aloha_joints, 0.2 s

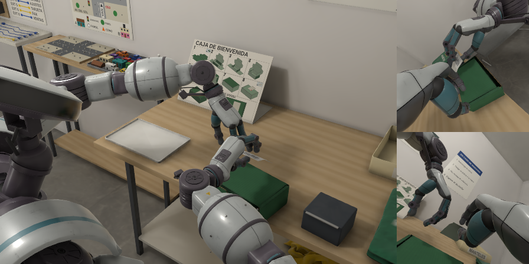R joints 95 35 -82 124 -25 -80 85, 765 21 186, 83 7 -55, 55 6 83, 14, tips 23 47 149, 30 78 152, 6 85 153. L joints 112 45 -74 88 106 -69 -47, 801 152 149, 7 1 -100, -11 99 0, 34, tips 21 -31 153, 30 -85 154, 6 -86 154. Torso joints 367. Base. Camera 8 -675 898, 53 66 -52, 77 -63 -1
[1.952, 0.793, -1.299, 1.536, 1.845, -1.197, -0.814, 0.29, 0.021, -0.031, 0.153, 0.030, -0.085, 0.154, 0.006, -0.086, 0.154, 1.662, 0.619, -1.440, 2.157, -0.440, -1.401, 1.486, 0.12, 0.023, 0.047, 0.149, 0.030, 0.078, 0.152, 0.006, 0.085, 0.153, 0.367, 0.000, 0.000, 0.000]

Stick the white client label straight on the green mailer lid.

[1.952, 0.792, -1.299, 1.534, 1.846, -1.200, -0.814, 0.29, 0.021, -0.031, 0.153, 0.030, -0.085, 0.154, 0.006, -0.086, 0.154, 1.662, 0.621, -1.438, 2.152, -0.441, -1.392, 1.488, 0.00, 0.023, 0.057, 0.147, 0.030, 0.069, 0.150, 0.006, 0.076, 0.152, 0.367, 0.000, 0.000, 0.000]
